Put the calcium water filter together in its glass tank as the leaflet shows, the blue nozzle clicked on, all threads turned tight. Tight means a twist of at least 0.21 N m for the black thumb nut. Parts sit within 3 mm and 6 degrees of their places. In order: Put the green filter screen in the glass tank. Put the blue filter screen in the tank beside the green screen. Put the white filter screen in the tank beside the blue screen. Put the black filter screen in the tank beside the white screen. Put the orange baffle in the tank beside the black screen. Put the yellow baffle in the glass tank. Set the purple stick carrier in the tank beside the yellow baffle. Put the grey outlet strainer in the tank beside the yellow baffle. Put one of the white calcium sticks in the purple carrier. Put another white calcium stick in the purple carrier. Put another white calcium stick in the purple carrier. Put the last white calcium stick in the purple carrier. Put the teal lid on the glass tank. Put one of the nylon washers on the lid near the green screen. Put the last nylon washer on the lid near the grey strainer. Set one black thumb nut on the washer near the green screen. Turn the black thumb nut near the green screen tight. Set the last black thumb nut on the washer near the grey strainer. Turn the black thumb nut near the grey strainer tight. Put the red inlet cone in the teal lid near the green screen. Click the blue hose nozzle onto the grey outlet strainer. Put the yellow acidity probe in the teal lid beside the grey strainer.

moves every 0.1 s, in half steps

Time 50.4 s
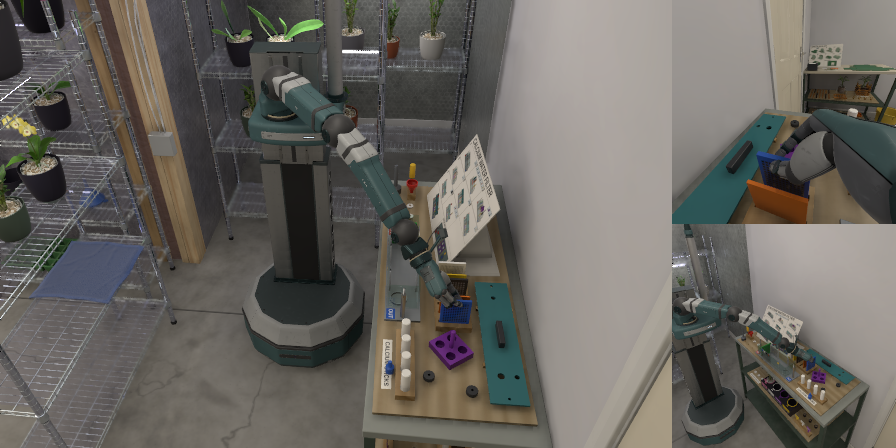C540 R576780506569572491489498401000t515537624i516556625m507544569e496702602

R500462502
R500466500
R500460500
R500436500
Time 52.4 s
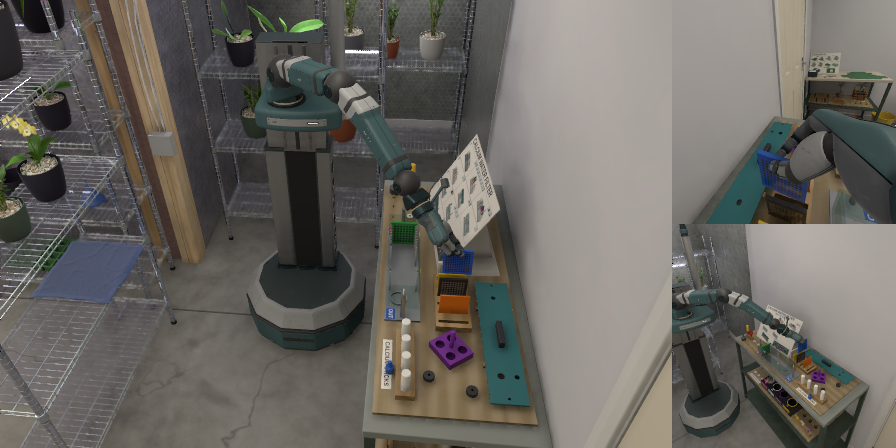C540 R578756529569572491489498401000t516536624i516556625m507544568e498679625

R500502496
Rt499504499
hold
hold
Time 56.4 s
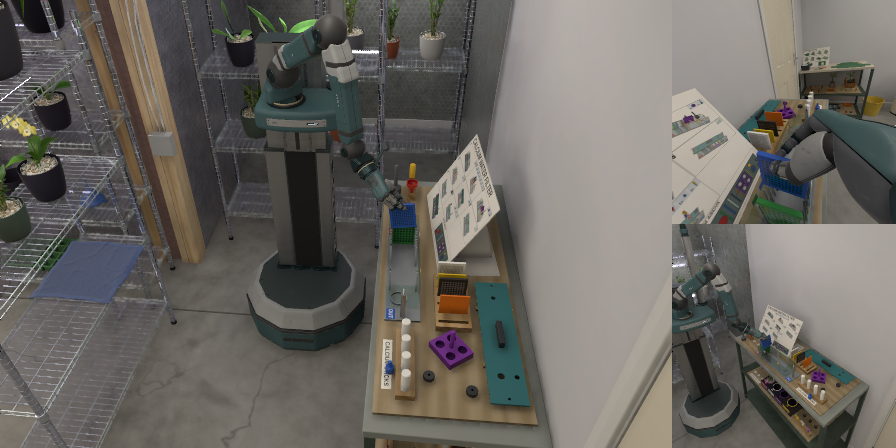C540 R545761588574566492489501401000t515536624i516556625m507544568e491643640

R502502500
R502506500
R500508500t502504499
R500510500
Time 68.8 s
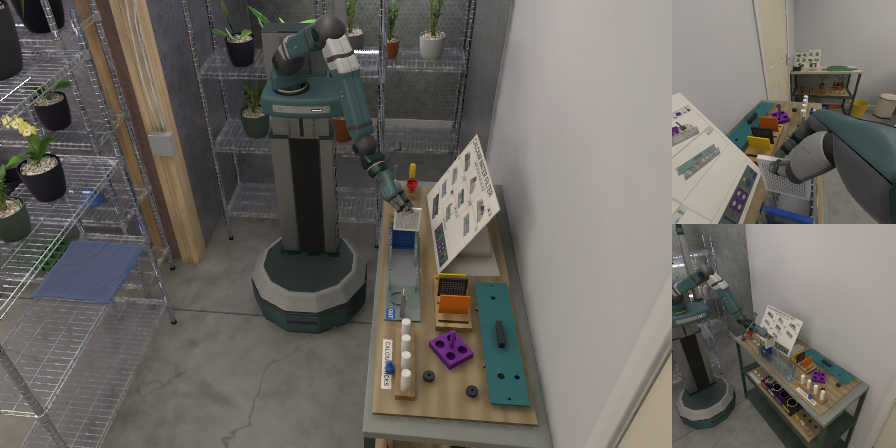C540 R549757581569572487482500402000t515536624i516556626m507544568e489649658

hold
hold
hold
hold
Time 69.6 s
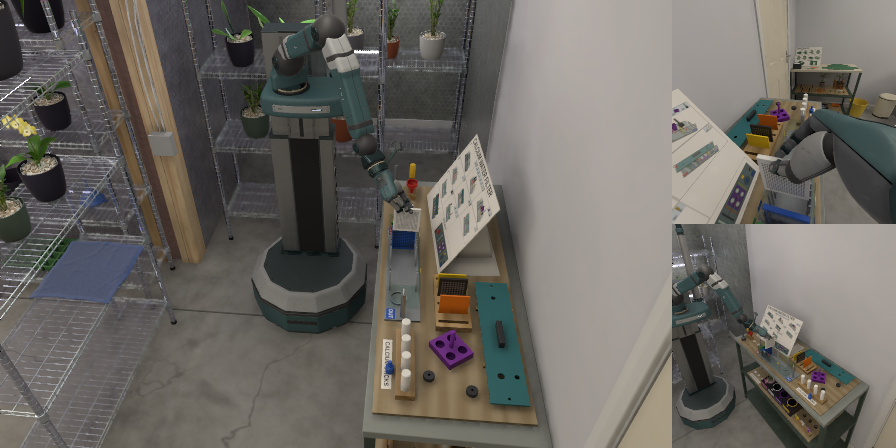C540 R548758581566574490483502402000t515536624i516556626m507544568e489649658

R498508494506496510500
R500508496
R504508498
R508504498502500500500
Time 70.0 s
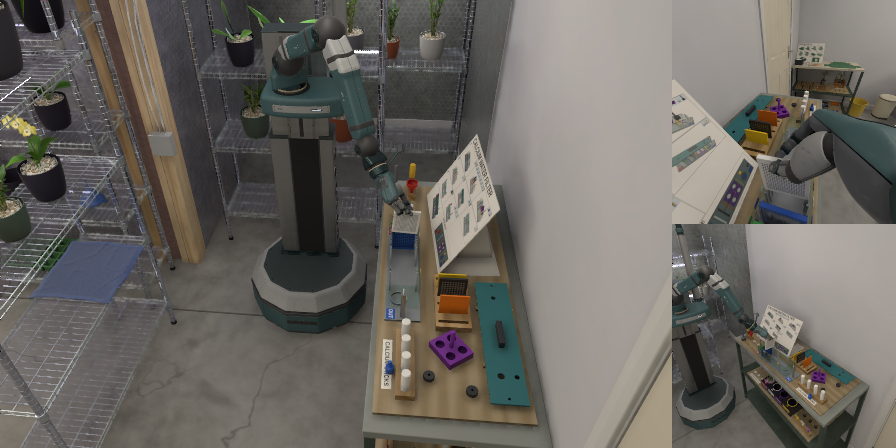C540 R549760580564577492484503401000t515536624i516556626m507544568e489650657

hold
R502500500
R500502500
R498502500
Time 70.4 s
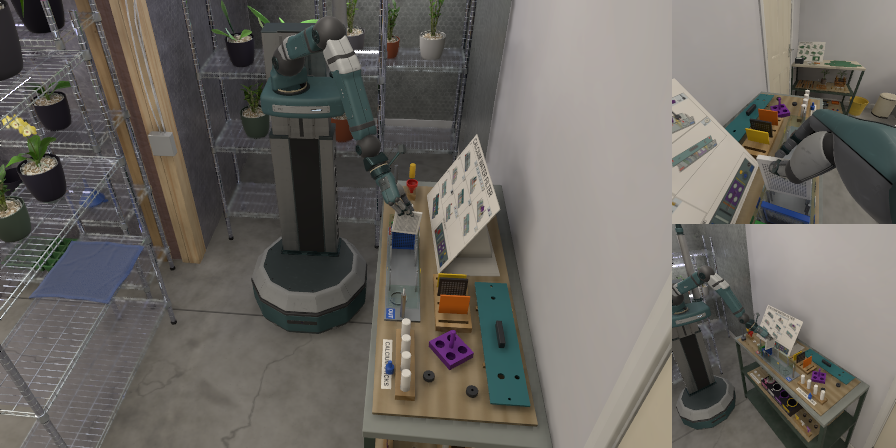C540 R550760580564577493484504401000t515536624i516556626m507544568e490650657

R498504500
R498506500
R498510502
R498510502
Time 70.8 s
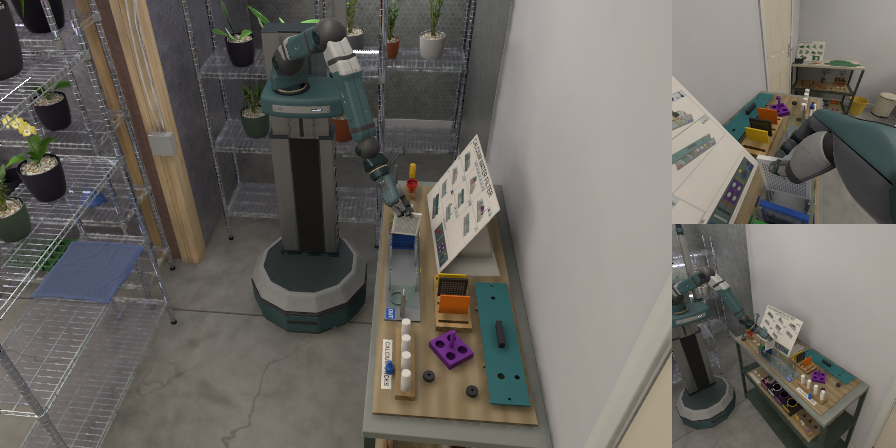C540 R549762580564577493484504401000t515536624i516556626m507544568e490651657

R498512500
R496510500498500500500
R494510502
R494510502
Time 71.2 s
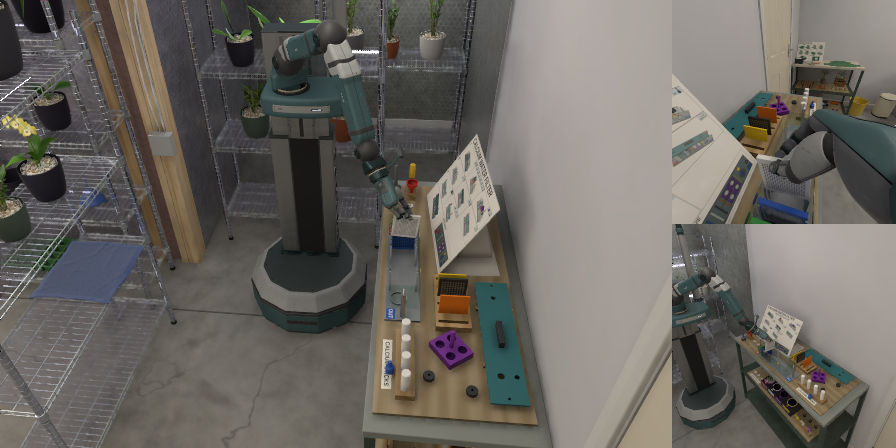C540 R548764580564577492484503401000t515536624i516556626m507544568e490652656

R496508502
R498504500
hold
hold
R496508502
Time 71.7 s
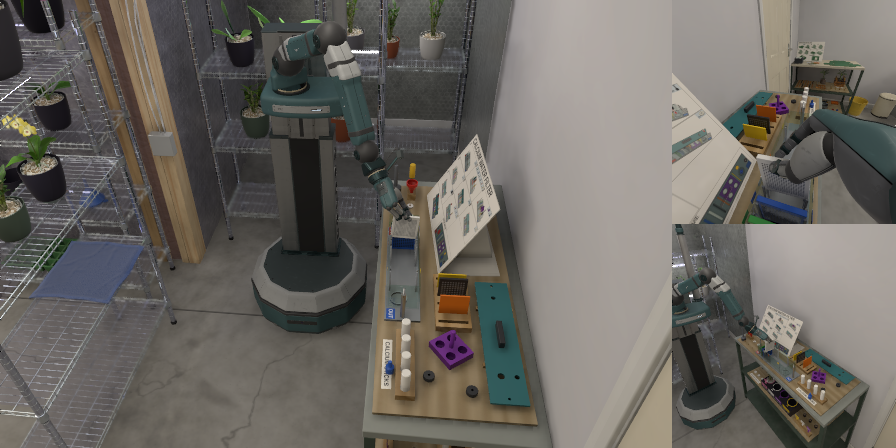C540 R548765580564577492484503401000t515536624i516556626m507544568e490653655

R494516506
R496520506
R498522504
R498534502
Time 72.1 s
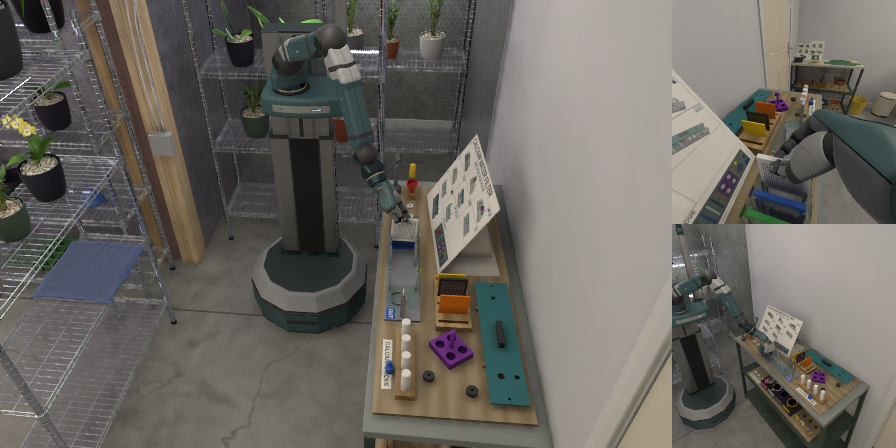C540 R547769581564577492484503401000t515536624i516556626m507544568e491655654

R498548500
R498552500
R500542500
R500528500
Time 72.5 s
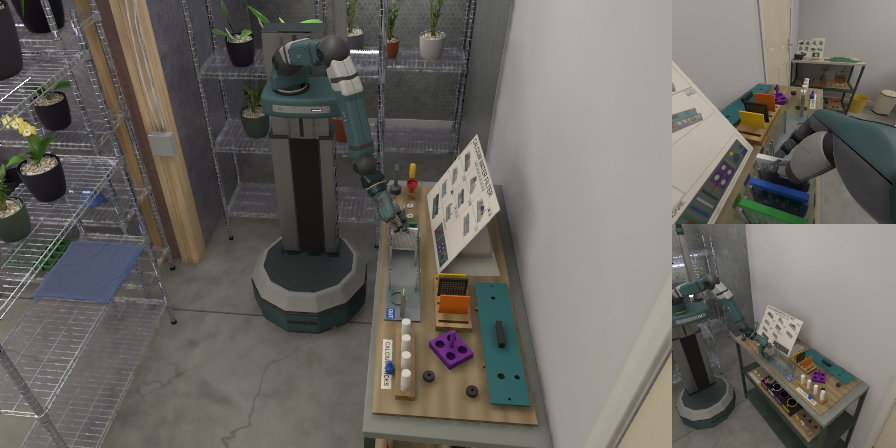C540 R547779581564577492484503401000t515536624i516556626m507544568e493663651

R500518500
R498516500
R498514500t501503499i500497499
R500508500t500501500i500499500
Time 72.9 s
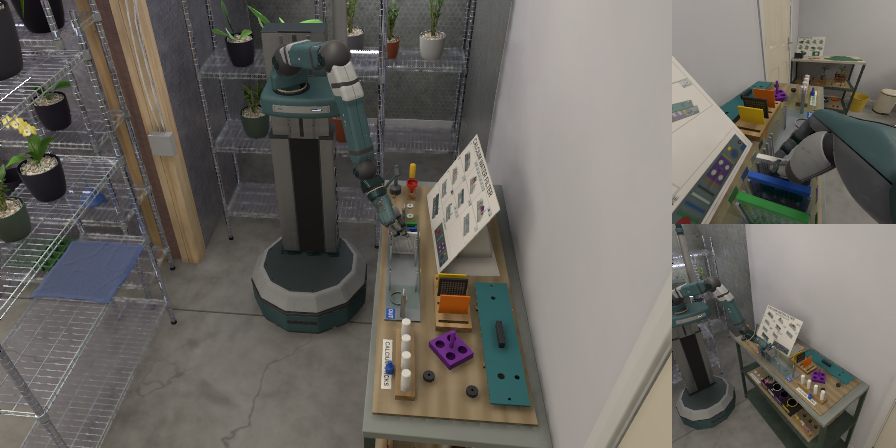C540 R547782581564577492484503401000t515536624i516556626m507544568e493666650

Rt500499500i500501500
R498500500t500497500i500503500
Rt500496500i500504500
hold
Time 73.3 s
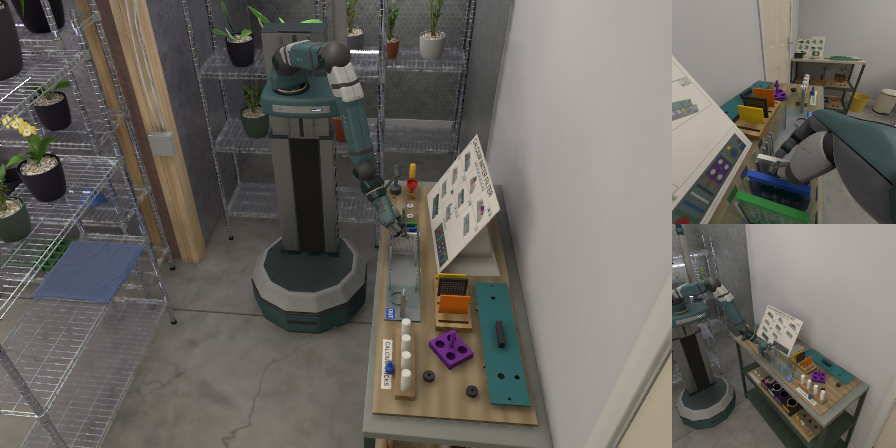C540 R547782581564577492484503401001t515534625i516557626m507544568e493666650

R500500500t500499500m500500502
Rt500501500
hold
Rm500500502
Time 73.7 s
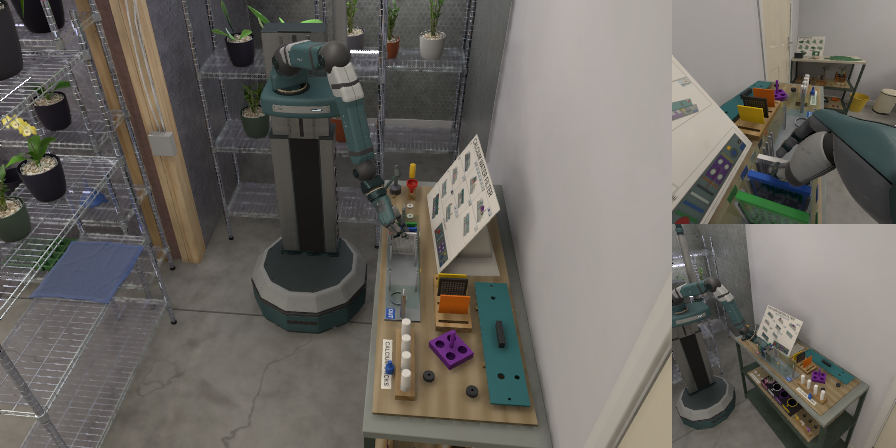C540 R547783581564577492484503401004t515533625i516560626m507544570e493666650

Ri499500499m500500502
R500500498m500499503
Rm499500502
Rm499500502
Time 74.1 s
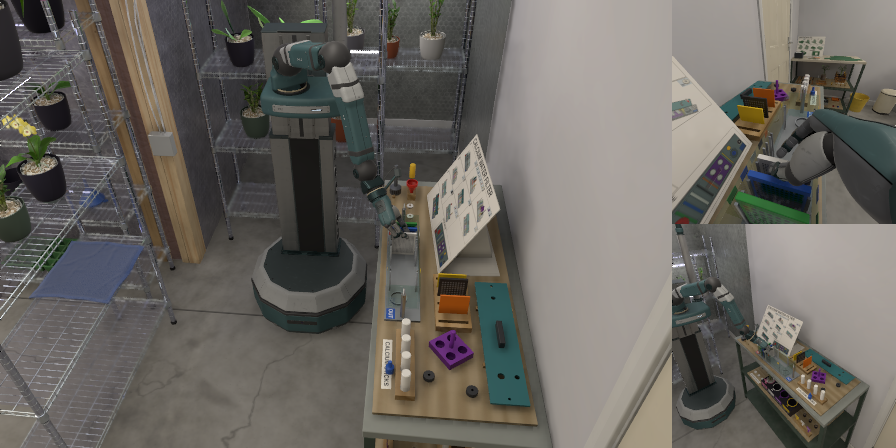C540 R547783581564577492484503401003t515533625i516560625m506543573e493666650

hold
Rm500500501
hold
R498498500
R498486500
R500474498
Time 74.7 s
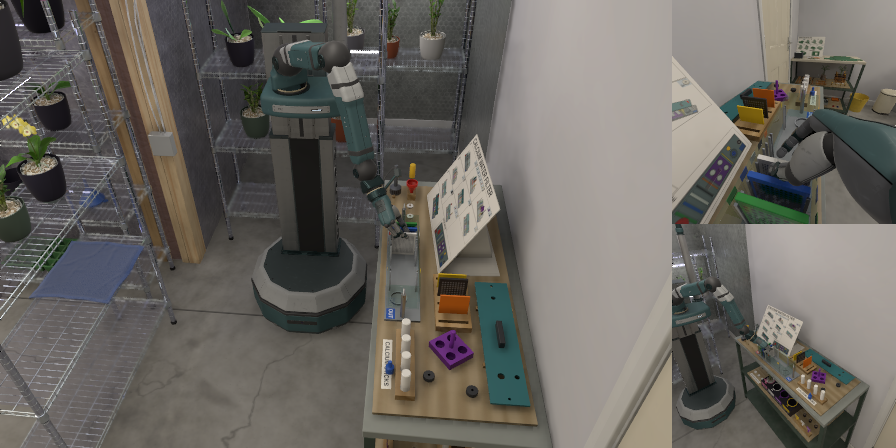C540 R547782581564577492484503401003t515533625i516560625m506544574e493666650

R506474496
R512480490t500497500i500503500
R527488477498498498500
R541492461496498498500
